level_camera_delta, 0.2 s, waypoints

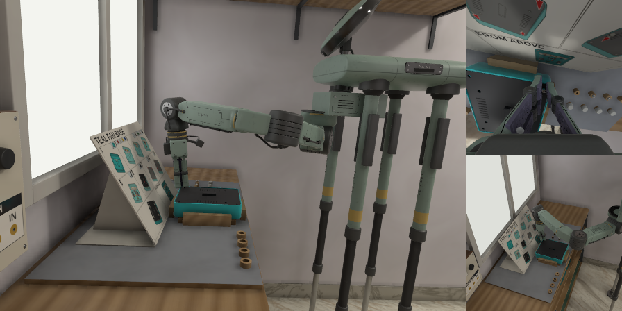R -158 292 1012, 11 99 2, -23 0 97, 7. Base. Camera 1144, 1 19 98, 100 -6 0

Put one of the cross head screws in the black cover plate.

R501500505500570499493 B500500500
